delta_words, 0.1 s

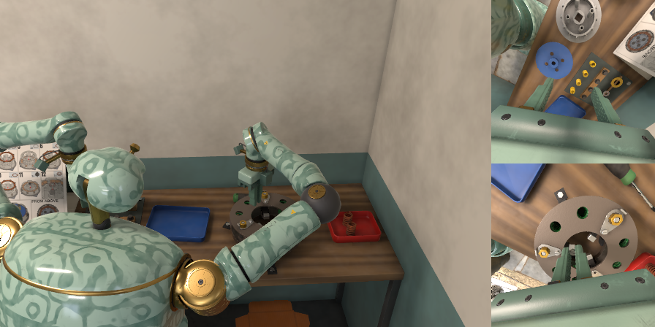R 43 842 1088, -1 100 0, 63 0 78, 10. L -435 786 1026, 0 100 0, -41 0 91, 66. Base. Camera 991, 1 55 84, 100 -2 0

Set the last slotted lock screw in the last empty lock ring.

R right 58 down 1 near 20 ccw 8 close 3 L right 0 tipaway 0 B500500500
